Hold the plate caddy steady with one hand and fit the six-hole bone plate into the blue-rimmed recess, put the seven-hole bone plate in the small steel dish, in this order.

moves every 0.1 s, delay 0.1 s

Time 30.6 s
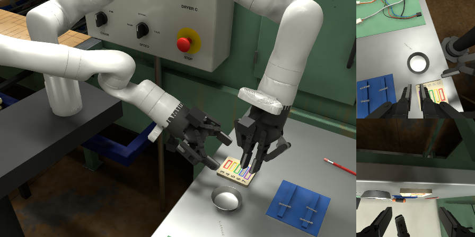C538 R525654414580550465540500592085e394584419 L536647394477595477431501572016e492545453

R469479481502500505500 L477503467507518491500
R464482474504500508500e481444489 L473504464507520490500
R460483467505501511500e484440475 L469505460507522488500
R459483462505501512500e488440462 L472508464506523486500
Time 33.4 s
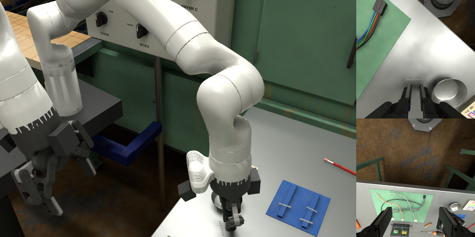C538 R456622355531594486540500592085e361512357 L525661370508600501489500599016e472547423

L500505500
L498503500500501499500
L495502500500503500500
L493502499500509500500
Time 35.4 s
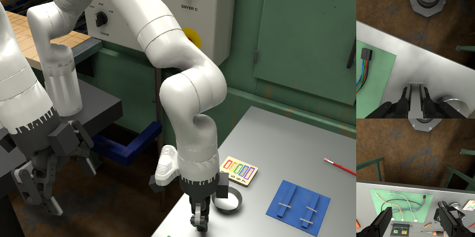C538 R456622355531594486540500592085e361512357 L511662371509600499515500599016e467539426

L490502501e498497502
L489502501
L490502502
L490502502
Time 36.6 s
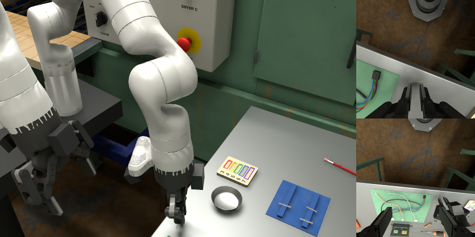C538 R456622355531594486540500592085e361512357 L498657373508600498515500599016e460532428

hold
L501500501
hold
L501500500
L508503499
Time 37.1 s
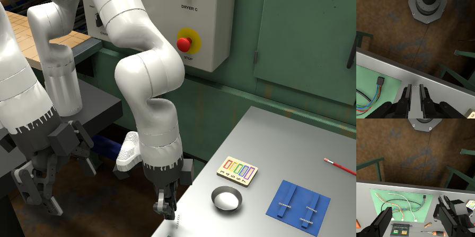C538 R456623355531594486540500592085e361512357 L495656373509600499515500599016e457529429

L515506499
L518509500
L516509499
L509510499
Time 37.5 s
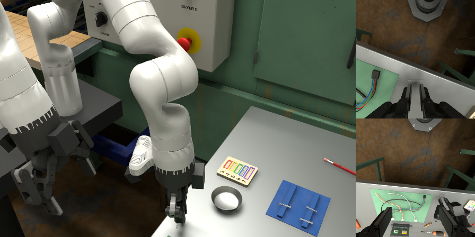C538 R456622355531594486540500592085e361512357 L501658373509600499515500599016e460532428

L503509500
L501507500
L500506500
L498503500
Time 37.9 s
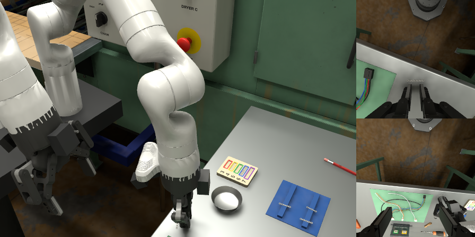C538 R456622355531594486540500592085e361512357 L502662373508600499515500599016e463535427

L496502500
L494502501500493500500
L493502502500486500500
L492502502500483500500
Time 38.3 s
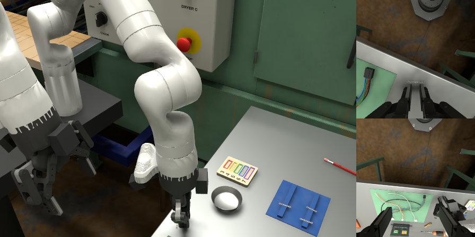C538 R456622355531594486540500592085e361512357 L501662373509600499507500600016e461534426

L493502502500482500500
L493502501500482501500
L493502501501482501500
L493502501501482500500
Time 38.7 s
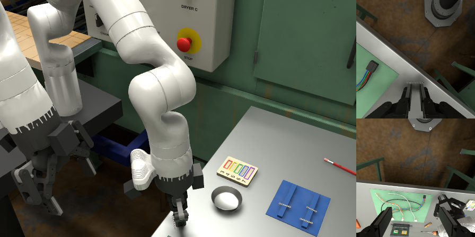C538 R456622355531594486540500592085e361512357 L499662374509600501480501598016e457534424

L493502500500482500500
L494502500500482500500
L494502500500483500500
L493502499500483500500
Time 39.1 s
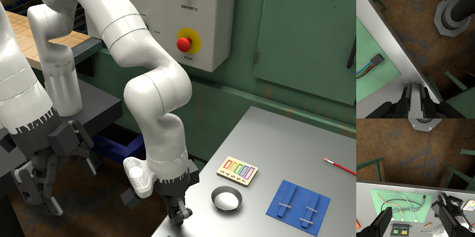C538 R456622355531594486540500592085e361512357 L497662374508600504453500589016e453534421

L494502498500482500500
L494502497500482500500
L494502498500482501500
L494502497500482500500e497504495
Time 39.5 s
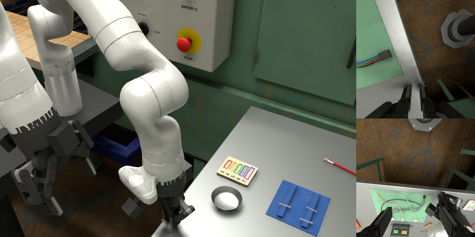C538 R456622355531594486540500592085e361512357 L495662373507600506431501572016e450535418

L494502496500483500500e496504494
L494502496500486500500e495504494
L497501498500489500500
L498498500500494500500
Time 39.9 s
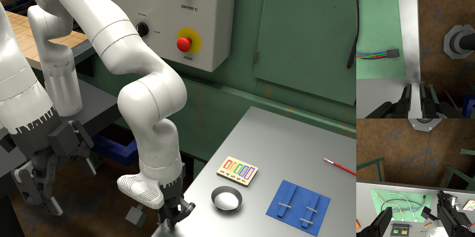C538 R456622355531594486540500592085e361512357 L493662373505600507416500554016e448536416

L500495500
L502493501499504501500
L503494501498509502503
L501496501497514502500
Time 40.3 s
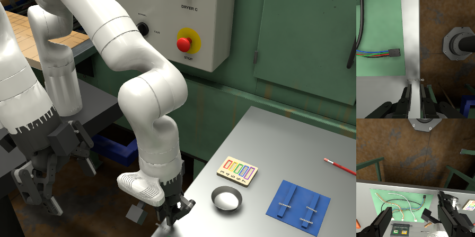C538 R456622355531594486540500592085e361512357 L493660373504600506416500555016e448535416

L499496500496517502500
L498496500496518503500
L498497500497518504500
L497498500497518504500
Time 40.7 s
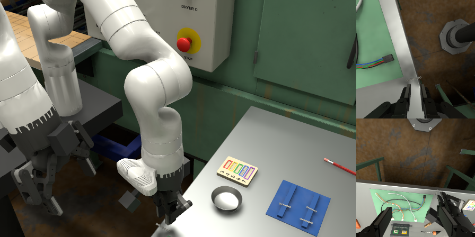C538 R456622355531594486540500592085e361512357 L492659373501600500433500575019e452532422

L497499499497518504500
L496499499498518504500
L496500498498518504500
L495500499498518505500
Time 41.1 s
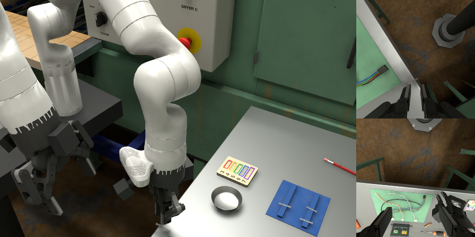C538 R456622355531594486540500592085e361512357 L490658372495600498457500590019e458532426

L497499499498517505500
L497499499498517505500
L496500499499518505500
L496501500500518504500
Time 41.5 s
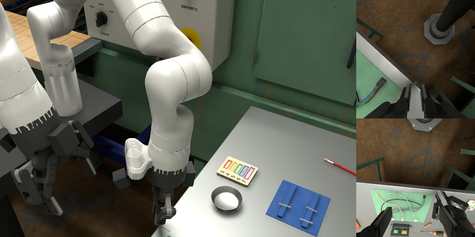C538 R456622355531594486540500592085e361512357 L489658372487599498483500599019e464534429

L496500499500518504500
L496500499500518505500
L497502500501518505500
L497503500501517505500
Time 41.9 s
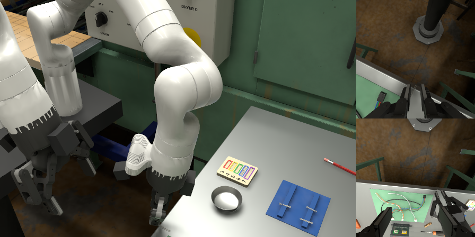C538 R456622355531594486540500592085e361512357 L487658372480598502512500599019e469538428

L498504500501517505500
L500504501501518505500
L500504500502518504500
L499506500502515503500
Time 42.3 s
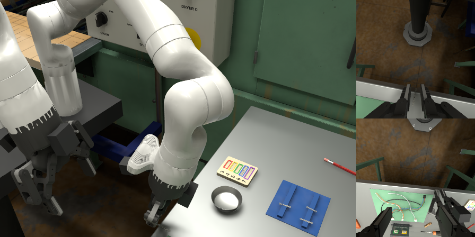C538 R456622355531594486540500592085e361512357 L487659372475596510538500592019e473545425

L498507500501511503500
L501506501501506502500
L500505500
L499503499
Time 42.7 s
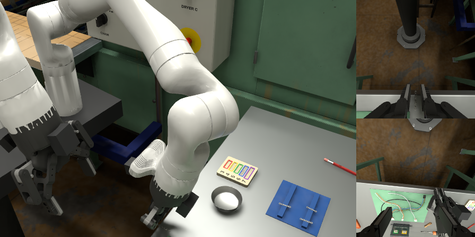C538 R456622355531594486540500592085e361512357 L487662372473595516551500586019e475551422

hold
hold
L500501501
hold
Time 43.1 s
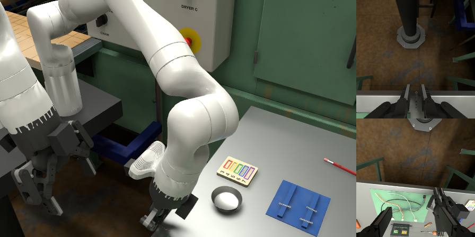C538 R456622355531594486540500592085e361512357 L486662372473595516551500586019e475552421

L501500500
L502500500500500500481
hold
L501501501
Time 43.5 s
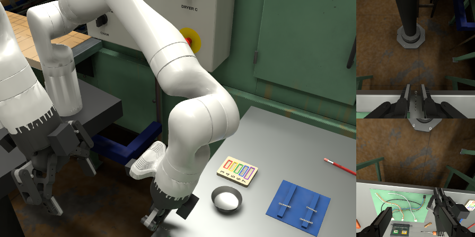C538 R456622355531594486540500592085e361512357 L487663372473595516551500586019e475552422

hold
hold
hold
hold
L500496500
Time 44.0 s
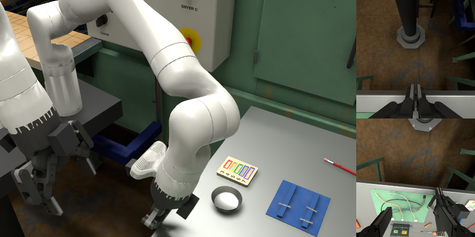C538 R456622355531594486540500592085e361512357 L487663372473595516551500586003e475552422

L501492500500499499500
L507488497500495500500
L514487495501491502500
L526489494501487504500
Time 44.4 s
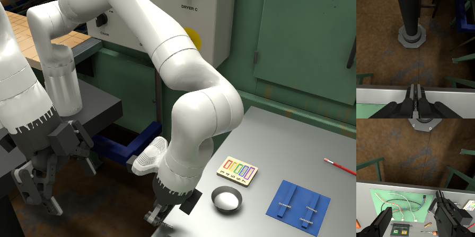C538 R456622355531594486540500592085e361512357 L489659371473595514546500589003e475551422

L533492493501484504500
L539495499502483504500
L539496506501483504500
L539497515501482504500
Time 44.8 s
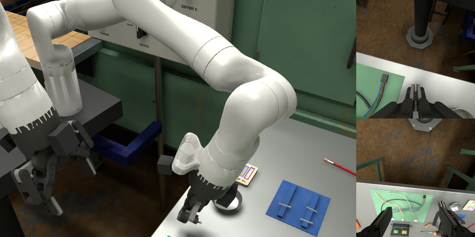C538 R456622355531594486540500592085e361512357 L504655370465593509524500597003e483562422

L535497522500482505500
L529497527500482505500
L524495529500483504500
L517494523499486503500
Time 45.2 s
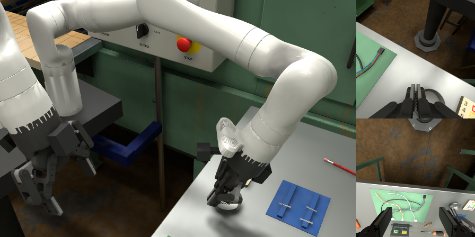C538 R456622355531594486540500592085e361512357 L518653380457590499497500600003e493569431

L511495516499489502500
L504499508500494501500
hold
hold
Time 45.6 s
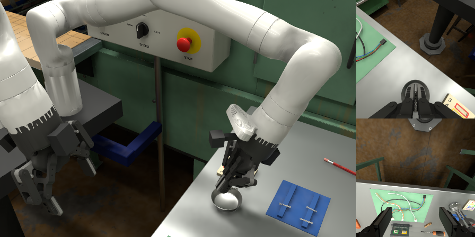C538 R456622355531594486540500592085e361512357 L522652386456589492483501599003e497564440

hold
L501509500
L502516500
L501518500501500501500
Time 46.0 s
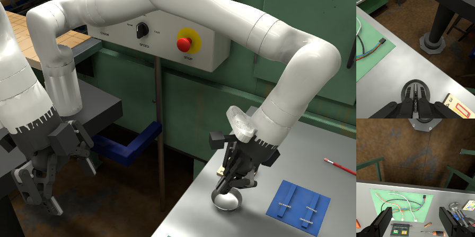C538 R456623355531594486540500592085e361512357 L522654386456589492484500599003e497565440

L501511500
L500508500
L500507500
L500504500
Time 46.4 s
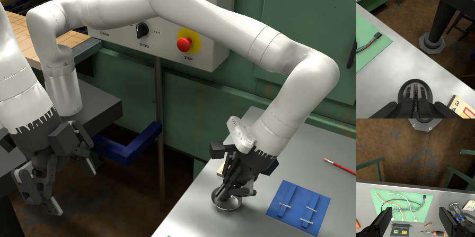C538 R456623355531594486540500592085e361512357 L523659386455589493484500599003e498569439

L500502500
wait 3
L500500500500500500510
L500500500500500500506
hold
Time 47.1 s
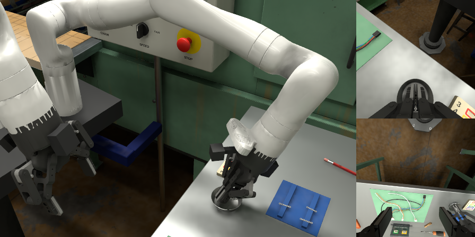C538 R456622355531594486540500592085e361512357 L523660386455589493483500599003e499569439

hold
hold
hold
L500498500
L499494500
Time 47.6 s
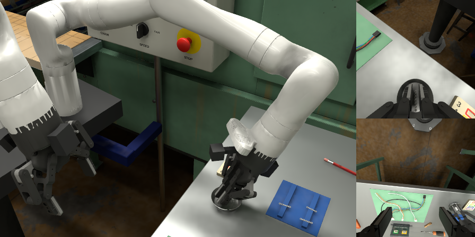C538 R456622355531594486540500592085e361512357 L523660386455589493483500599012e499569439

L499488501500500499500
L498483502500500498500
L496479504500500497500
L493478507501500497500e490469511
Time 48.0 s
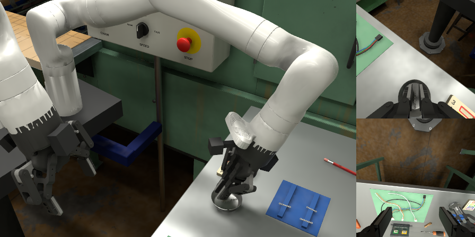C538 R456622355531594486540500592085e361512357 L522655387456590493483500599012e497565440

L490478510501500496540
L490479511501500496540
L488477512501500496540
L487476514501500496540
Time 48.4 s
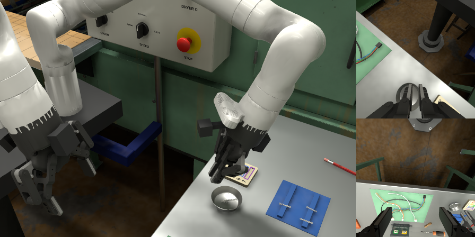C538 R456623355531594486540500592085e361512357 L518646390462592494483500599012e491550444

L487477513500500496540
L490482510500500497540
L493489506501500498534
hold
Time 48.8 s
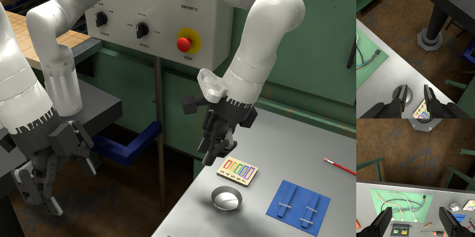C538 R456622355531594486540500592085e361512357 L513636396467594494483501599040e483536450

hold
L501500500
hold
hold
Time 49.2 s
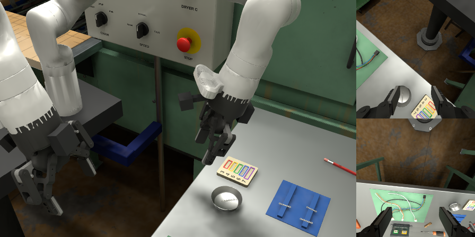C538 R456623355531594486540500592085e361512357 L512635396468595495483500599060e482535450

hold
hold
hold
hold
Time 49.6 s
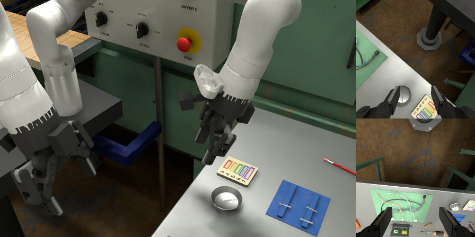C538 R456622355531594486540500592085e361512357 L512635396468595495483500599060e482535450

hold
hold
hold
hold
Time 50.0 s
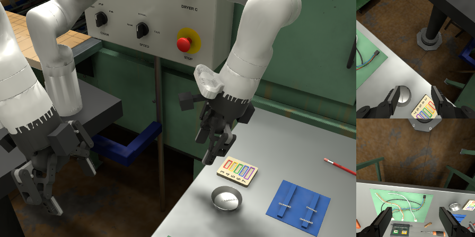C538 R456622355531594486540500592085e361512357 L512635396468595495483500599060e482535450

done
